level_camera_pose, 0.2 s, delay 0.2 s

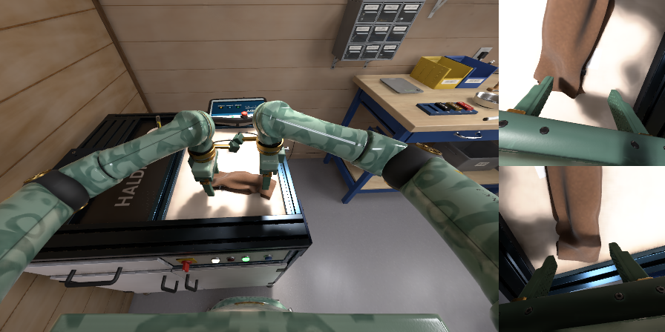R 51 423 331, 0 100 0, 3 0 100, 77. L -117 439 319, 5 100 0, -3 0 -100, 80. Base. Head 0 49. Camera 1388, 0 75 66, 100 0 0
R513606333500600500503500600077 L471610330505600500497500400080 B500500500 E500500

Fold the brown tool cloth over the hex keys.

R507606330496600500503500600052 L470610330505600500497500400050
